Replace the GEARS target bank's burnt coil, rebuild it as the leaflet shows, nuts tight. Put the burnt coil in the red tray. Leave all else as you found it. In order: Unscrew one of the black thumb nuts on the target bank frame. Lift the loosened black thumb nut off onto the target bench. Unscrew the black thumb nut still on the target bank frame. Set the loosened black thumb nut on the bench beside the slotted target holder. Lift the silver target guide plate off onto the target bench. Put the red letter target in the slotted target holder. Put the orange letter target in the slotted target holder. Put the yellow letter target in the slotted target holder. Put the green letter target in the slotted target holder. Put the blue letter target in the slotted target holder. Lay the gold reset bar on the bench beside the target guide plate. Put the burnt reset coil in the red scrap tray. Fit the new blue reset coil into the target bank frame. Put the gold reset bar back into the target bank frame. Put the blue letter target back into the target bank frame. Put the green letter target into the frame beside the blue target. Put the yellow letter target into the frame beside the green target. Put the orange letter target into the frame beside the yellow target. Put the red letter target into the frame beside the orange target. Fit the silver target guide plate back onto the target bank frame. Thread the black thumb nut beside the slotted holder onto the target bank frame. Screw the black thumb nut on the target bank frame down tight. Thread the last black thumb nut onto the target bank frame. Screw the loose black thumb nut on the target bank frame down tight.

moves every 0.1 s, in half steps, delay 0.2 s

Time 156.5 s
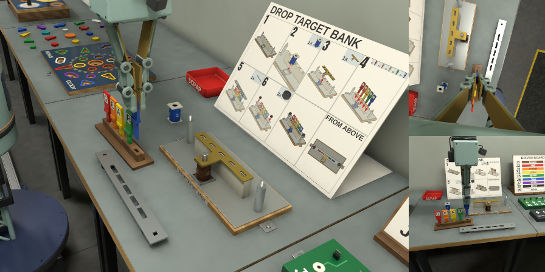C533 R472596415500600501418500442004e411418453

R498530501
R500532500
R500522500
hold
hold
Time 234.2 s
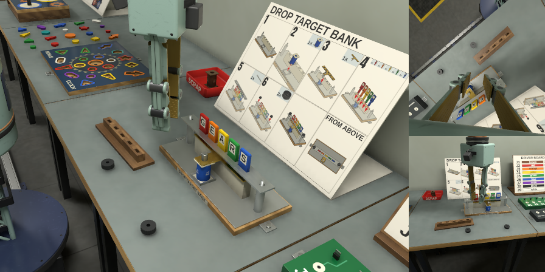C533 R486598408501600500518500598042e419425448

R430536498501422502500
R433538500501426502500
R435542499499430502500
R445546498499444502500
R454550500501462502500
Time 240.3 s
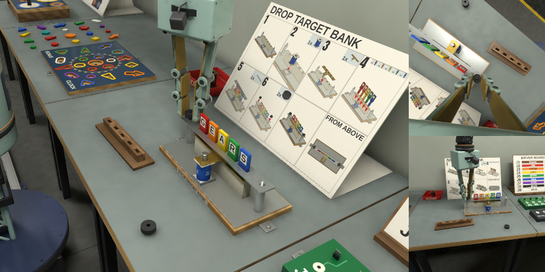C533 R499606429500600500418500557024e431430459

R500502500500586500500
R500502500500586500500
R500502500500586500500
R500502500500586500500
R500502500500584500500
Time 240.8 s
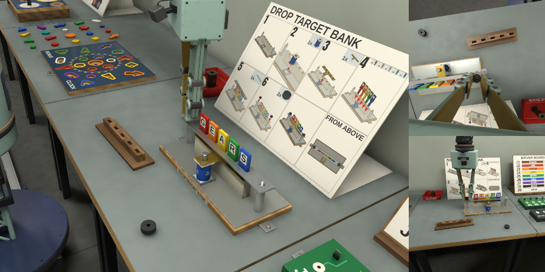C533 R499606429500600500480500598024e431429459

R500502500500584500500
R500502500500586500500
R500502500500586500500
R500502500500584500500
R500502500500584500500
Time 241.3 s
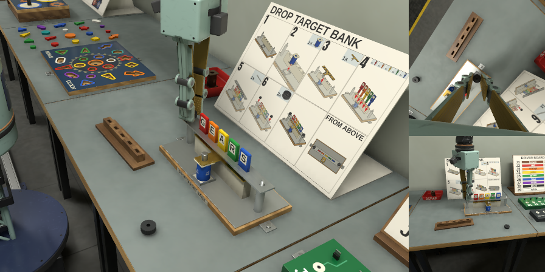C533 R499606429500600500554500584024e431429459

R500502500500586500500
R500502500500586500500
R500502500500584500500
R500502500500584500500
R500502500500584500500
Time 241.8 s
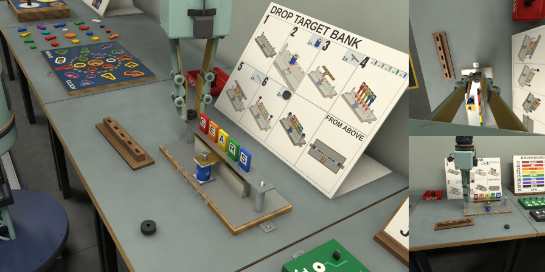C533 R499606429500600500597500524024e431429459

R500502500500586500500
R500502500500586500500
R500500500502586499500
R500500500502584499500
R500500500500584500500
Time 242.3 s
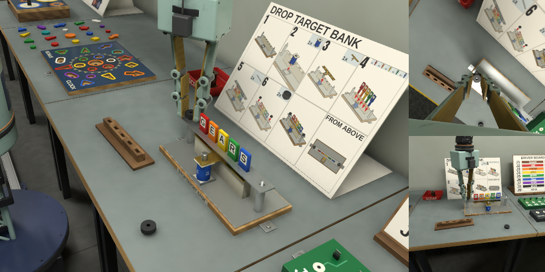C533 R499606429500600499587500450024e431429459

R502500499501584502500
R502500499501584502500
R500500500500584500500
R500500500499584498500
R500500500499572498500
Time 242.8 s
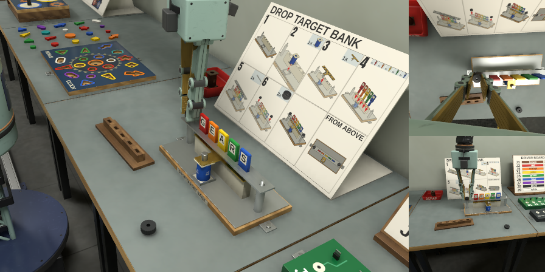C533 R499606429499600500529500404024e431430459

R502500499500542500500
hold
hold
R500500500499498498510
R500500500499498498507
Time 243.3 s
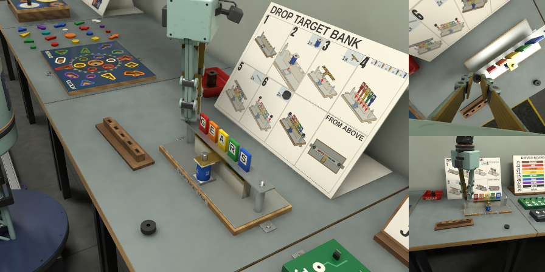C533 R499606429499600500480500402024e431430459

hold
R502500499500500500500
hold
hold
R499498502500498500500
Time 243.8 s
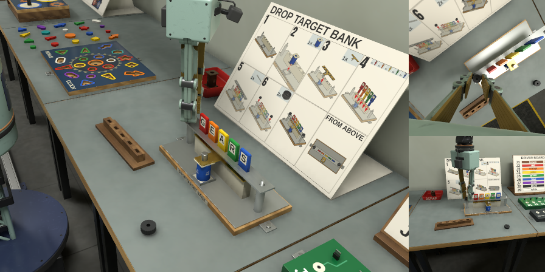C533 R499606429500600500480500402031e431430459

R499496502500472500500
R500498500500438500500
R500500500500418500500
R500502500500414500500
R500500500500414500500
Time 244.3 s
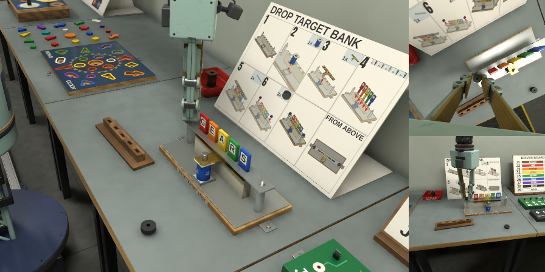C533 R499605429500600500501500400031e430429459

R500500500500412500500
R500500500500414500500
R500500500500414500500
R500500500500414500500
R500500500500414500500
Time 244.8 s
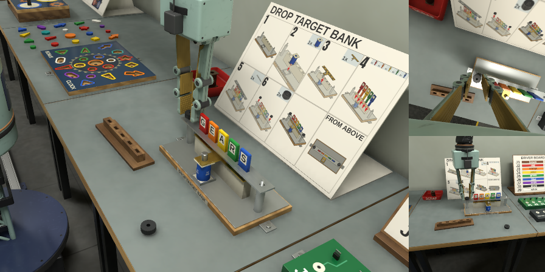C533 R499605429500600500571500429031e431429459

R500500500500414500500
R500500500500414500500
R500500500500414500500
R500500500500414500500
R500500500500414500500
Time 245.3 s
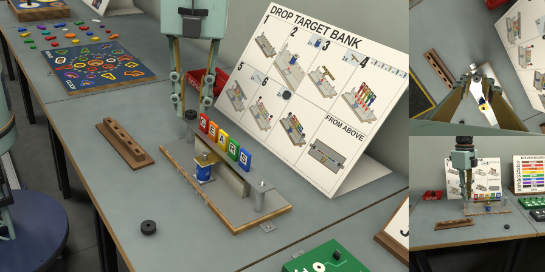C533 R499605429500600500600500499031e431429459

R500500500500414500500
R500500500500414500500
R500500500500414500500
R500500500500414500500
R500500500500414500500
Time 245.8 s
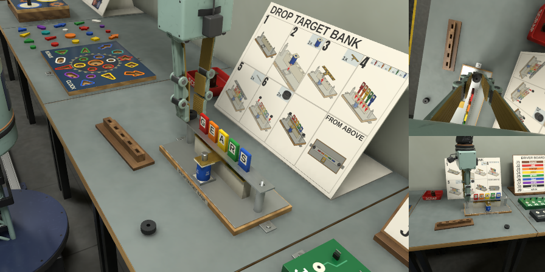C533 R499605429500600500572500569031e431429459

R500500500498414501500
R500500500500414500500
R500500500500414500500
R499500498500414500500
R500500500500414500500
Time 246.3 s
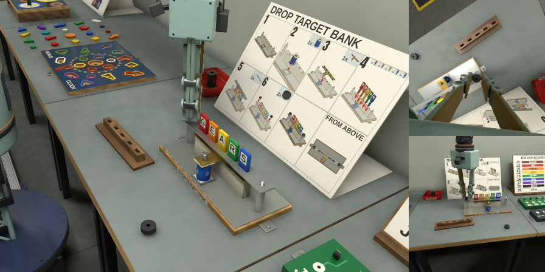C533 R499605430500600500503500600031e431429459

R500500500500414500500
R500500500500414500500
R500500500500414500500
R500500500500414500500
R500500500500414500500
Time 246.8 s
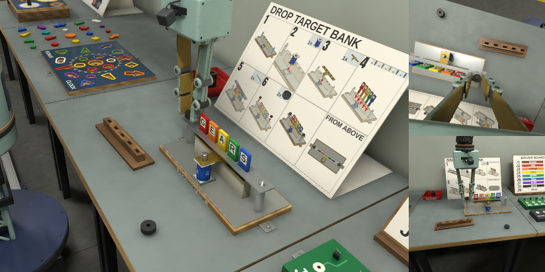C533 R499605429500600500432500574031e431429459

R500500500500414500500
R500500500500414500500
R500500500500412500500
R500500500500412500500
R500500500500414500500
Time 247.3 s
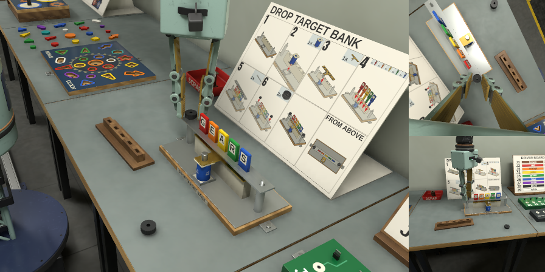C533 R499605429500600500400500505031e431429459

R500500500500414500500
R500500500500414500500
R500500500500420500500
R500500500500448500500
hold
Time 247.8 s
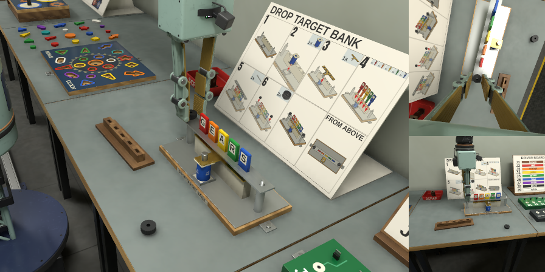C533 R499605429500600500425500433031e431429459

hold
R500500500500502500468
hold
hold
hold
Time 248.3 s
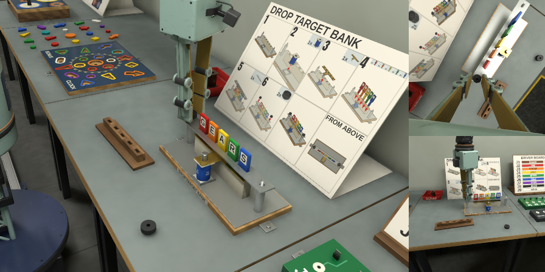C533 R499605429500600500443500418031e431429459

hold
hold
R500500500502534499500
R500500500502568499500
R501500502500586500500
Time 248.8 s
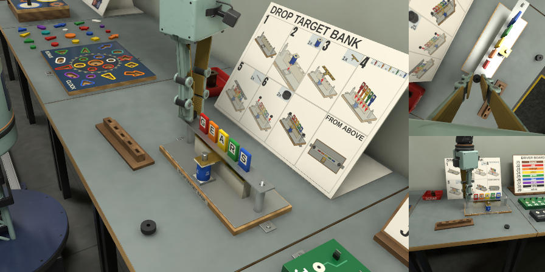C533 R499605429500600500441500419024e431429459

R501500502500586500500
R501498502500588500500
R501498502500588500500
R501498502500586500500
R501498502500586500500
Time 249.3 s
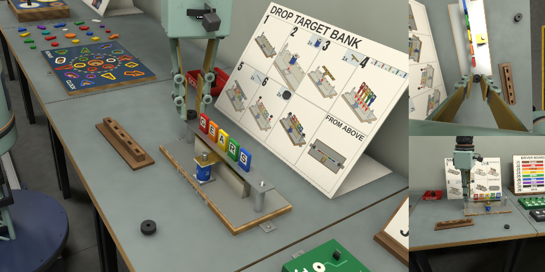C533 R499605429500600500402500482024e431429459

R501498502500586500500
R501498502500586500500
R501498502502586499500
R501498502499586498500
R501498502500586500500
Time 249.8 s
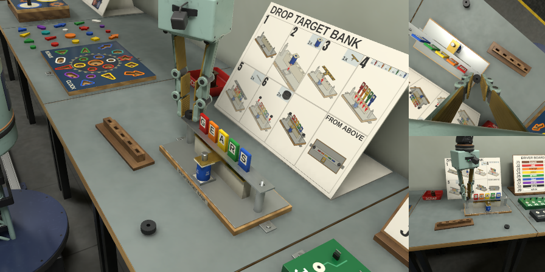C533 R499605429499600500417500556024e431430459

R502498501500586500500
R502498501501586498500
R502498501499586498500
R502498501499588498500
R502498501500586500500
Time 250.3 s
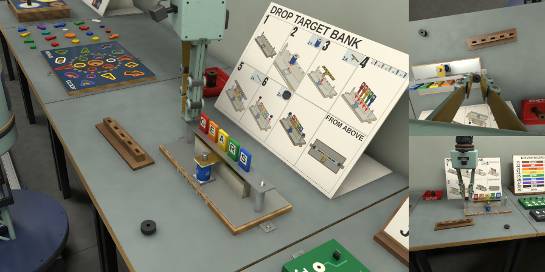C533 R499606429500600500480500598024e431430459

R502498499499586498500
R502498499499586498500
R502498499499586498500
R502498501500586500500
R502498499500586500500
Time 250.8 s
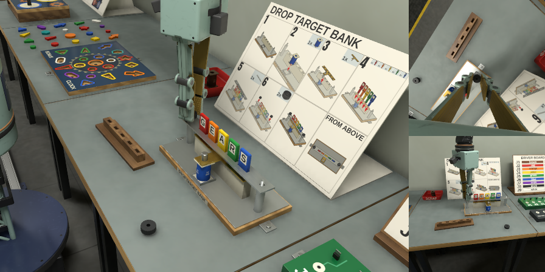C533 R499606429500600500555500584024e431430459

R502498499500586500500
R502498499500588500500
R502498499500588500500
R500498500500586500500
R500498500500586500500
